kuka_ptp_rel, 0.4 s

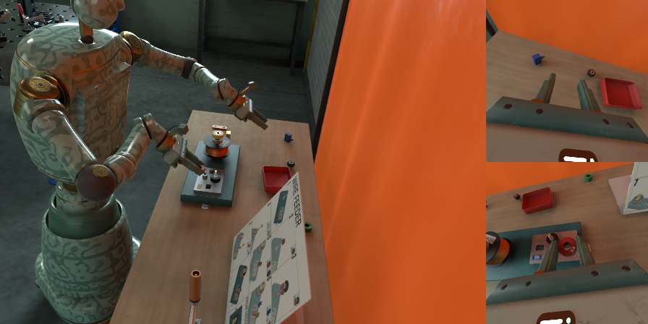R joints 78 33 -89 131 49 -101 -68, 488 -47 122, 75 24 -62, 31 -95 1, 34. L joints 55 56 -53 114 42 -86 -86, 609 333 128, 79 21 -57, 26 -97 1, 43. Torso joints 271. Base. Camera 863 -1122 886, -18 82 -54, 96 27 9

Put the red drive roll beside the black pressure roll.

R: PTP_REL {A1 -0.48, A2 -7.56, A3 -2.47, A4 -5.61, A5 -2.28, A6 1.98, A7 -1.18}
R: GRIP(23.5)
L: PTP_REL {A1 -0.13, A2 -0.12, A3 -0.13, A4 -0.24, A5 -0.26, A6 0.24, A7 -0.03}
SET_torso({t1 1.4})
